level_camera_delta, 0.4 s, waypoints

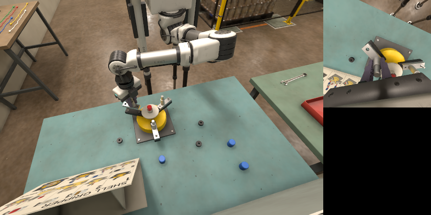R -163 530 420, -1 100 0, 66 0 75, 19. Base. Camera 679, -4 81 59, 100 5 0

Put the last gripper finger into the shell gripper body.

R501503500500500500481 B500500500
